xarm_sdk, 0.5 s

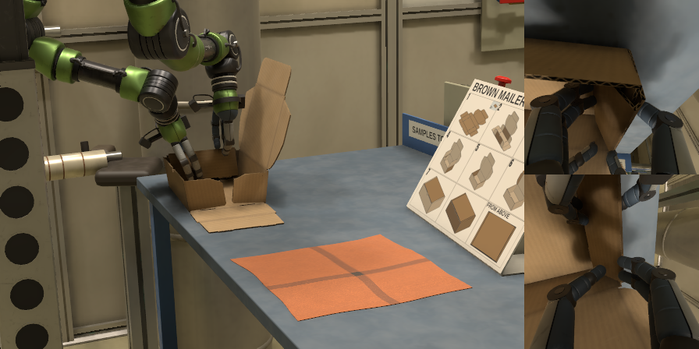R 393 185 90, 3 32 -95, 8 94 32, 16, tips 0 -17 145, 12 16 147, -12 16 147. L 313 201 34, 34 -4 -94, 8 100 -1, 36, tips 0 23 145, 12 -32 145, -12 -28 146. Base. Camera -243 -1759 536, 34 91 -25, 93 -36 -4
right.set_servo_cartesian([393.0, 185.3, 89.9, 161.2, 0.1, 175.4])
right.set_gripper_position(106)
right.move_thumb(0.0, -16.6, 145.3)
right.move_index(11.5, 16.3, 146.5)
right.move_middle(-11.5, 16.3, 146.5)
left.set_servo_cartesian([313.0, 200.6, 33.7, -179.3, 20.0, 175.6])
left.set_gripper_position(241)
left.move_thumb(0.0, 22.9, 144.5)
left.move_index(11.5, -32.1, 145.5)
left.move_middle(-11.5, -27.9, 146.0)
base.move(0.0, 0.0, 0.0)

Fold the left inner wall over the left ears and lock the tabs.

right.set_servo_cartesian([389.4, 180.7, 77.6, 162.9, -0.2, 175.5])
right.set_gripper_position(6)
right.move_thumb(0.0, -16.7, 145.1)
right.move_index(11.5, 9.9, 145.6)
right.move_middle(-11.5, 9.3, 145.6)
left.set_servo_cartesian([312.6, 204.6, 24.8, -180.1, 20.0, 175.7])
left.set_gripper_position(133)
left.move_thumb(0.0, 12.1, 141.0)
left.move_index(11.5, -21.1, 143.7)
left.move_middle(-11.5, -16.1, 144.1)
